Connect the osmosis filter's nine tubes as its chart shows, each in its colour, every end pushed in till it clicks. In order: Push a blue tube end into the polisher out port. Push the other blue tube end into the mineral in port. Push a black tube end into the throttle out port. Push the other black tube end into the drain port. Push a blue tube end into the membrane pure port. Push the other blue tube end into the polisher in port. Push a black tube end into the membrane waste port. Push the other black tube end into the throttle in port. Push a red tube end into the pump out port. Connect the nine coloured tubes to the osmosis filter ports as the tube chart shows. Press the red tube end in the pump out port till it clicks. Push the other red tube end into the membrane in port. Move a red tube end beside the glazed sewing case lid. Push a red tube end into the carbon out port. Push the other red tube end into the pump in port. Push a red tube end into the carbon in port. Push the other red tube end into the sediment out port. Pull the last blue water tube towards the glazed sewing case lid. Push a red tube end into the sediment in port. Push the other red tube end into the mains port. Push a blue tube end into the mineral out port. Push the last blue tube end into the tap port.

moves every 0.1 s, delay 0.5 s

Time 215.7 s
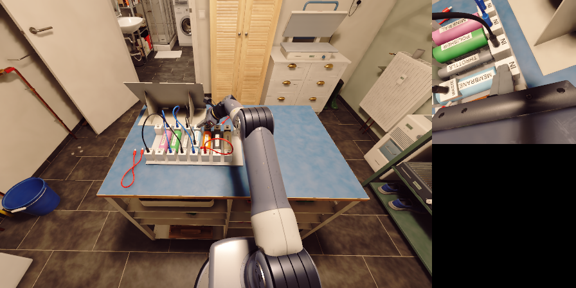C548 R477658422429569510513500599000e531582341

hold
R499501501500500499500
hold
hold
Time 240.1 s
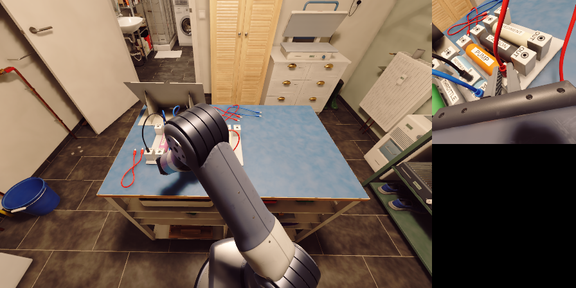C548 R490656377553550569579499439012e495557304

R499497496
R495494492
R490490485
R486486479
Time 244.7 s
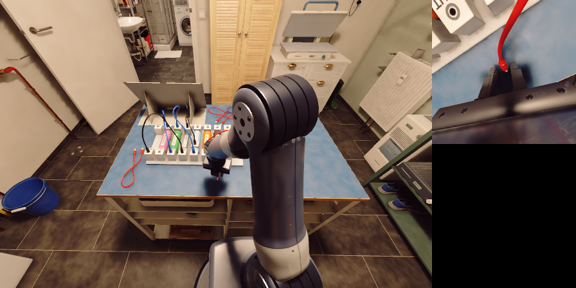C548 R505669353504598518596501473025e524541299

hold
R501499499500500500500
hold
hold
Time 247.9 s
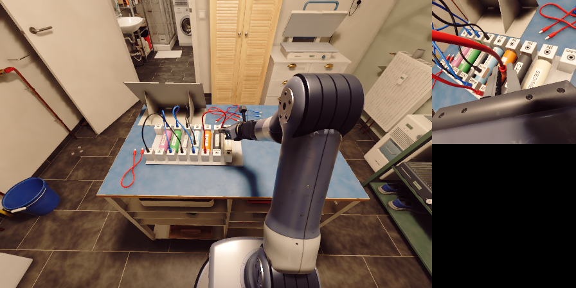C548 R507638395438554557573514567012e543541305

R471504514504482497500
R470507514504482497500
R470511513503484497500
R475513510503486497500
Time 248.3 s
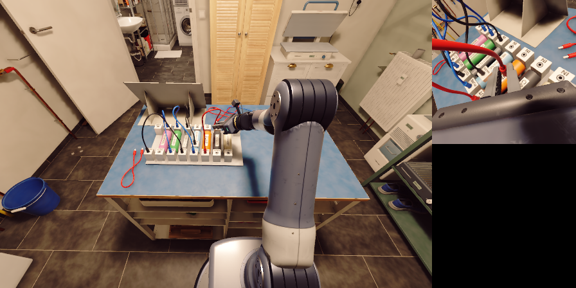C548 R499639402425552540552509585012e543549315

R481514508502489497500
R488511504501494498500
R494508502500497499500
R498503500
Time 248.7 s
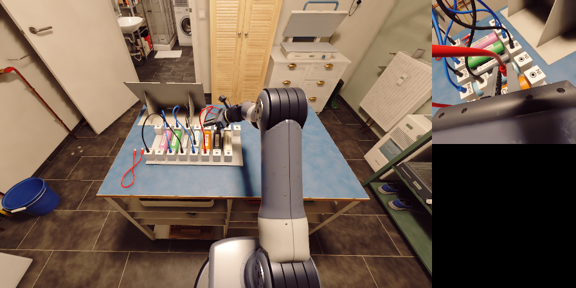C548 R486642409418554521526502596012e539559326

hold
hold
R501499499
R501499500
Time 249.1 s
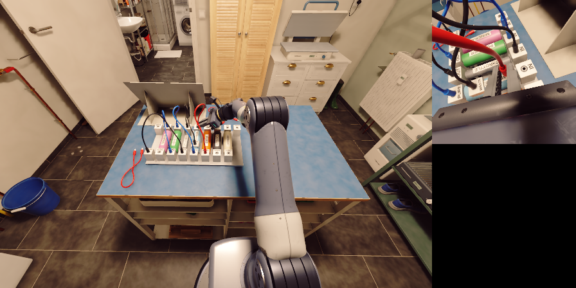C548 R478647412418556511513499599012e535569333

R499500506
R498501512
R496504519500500501500
R495505522501500501500
R496506515
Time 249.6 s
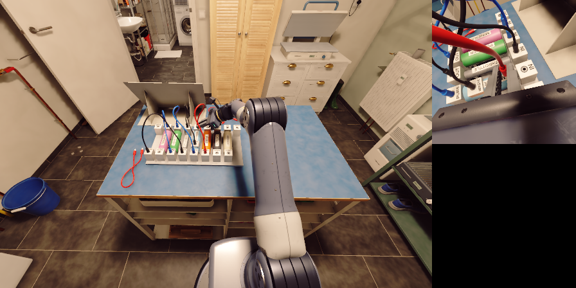C548 R478648412418556511512499599012e535570334

R499504506
R500502502
hold
hold
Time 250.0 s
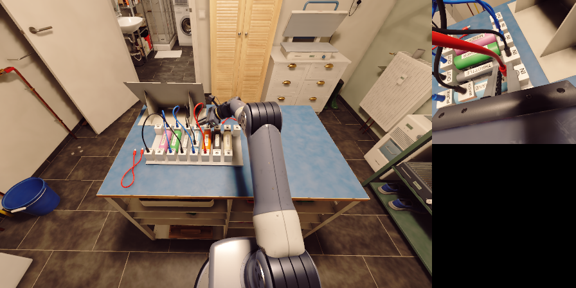C548 R476650419418556510512500599012e534575337

hold
R501499499
R501501498
R501503498499500500500
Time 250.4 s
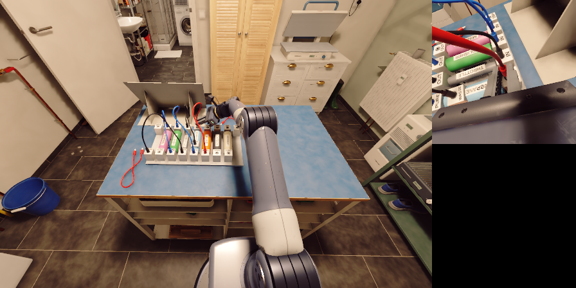C548 R475652422418556511512499599012e533581340

R501505499
R501506499
R500508498
R500507498
R500507498
R500508498
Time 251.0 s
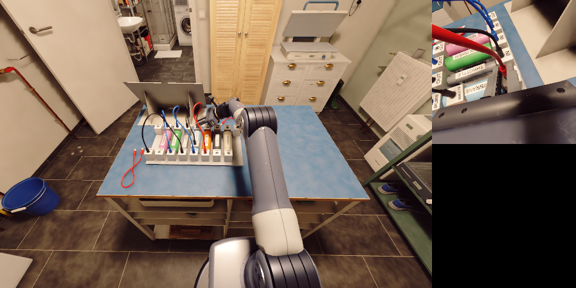C548 R475652422418556511512499599012e533581340

R500510498
R500512498
R500514498
R500513498499500498500
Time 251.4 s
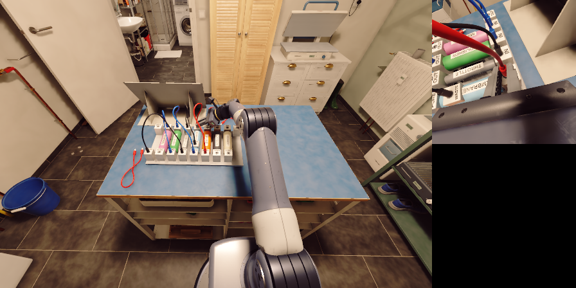C548 R475654422417555511512499599012e533583341

R500515498
R500518498
R500500499499500498500
hold
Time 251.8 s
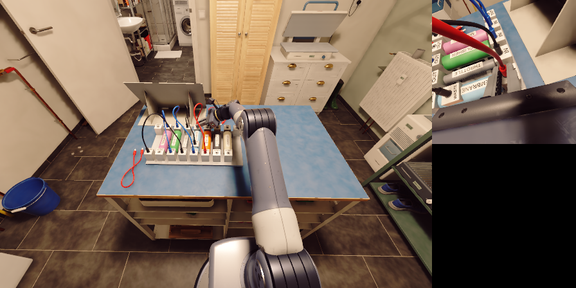C548 R475656423417555511513499599012e534584342

hold
hold
hold
hold
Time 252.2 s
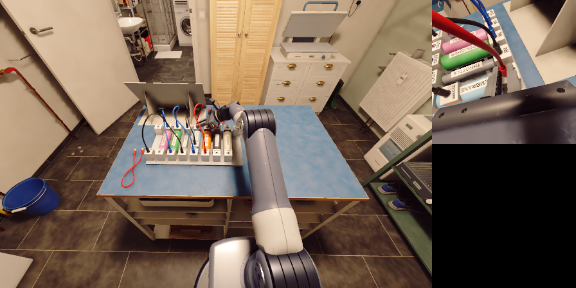C548 R475656423416553512513499599013e534585343

R500500498500500499512
hold
hold
hold
R503498498
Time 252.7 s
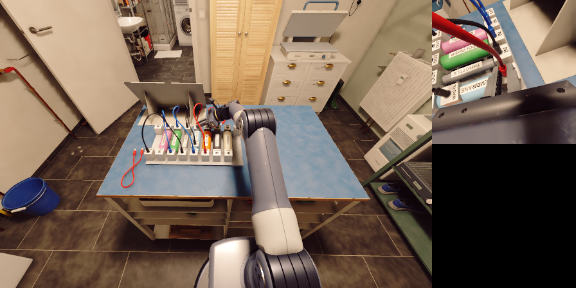C548 R476656422417555511513500599012e534584341

R507495498
R513491497
R519487496
R525483496
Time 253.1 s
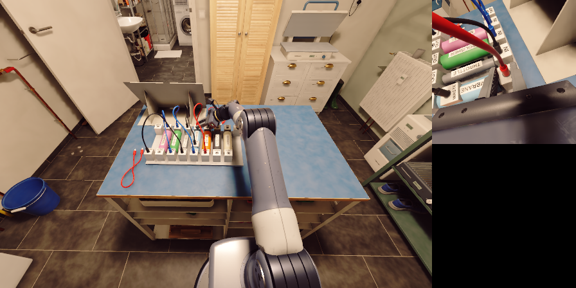C548 R475656422418556511513499599024e533583341

R527481496
R524483496
R518488496
R511493497
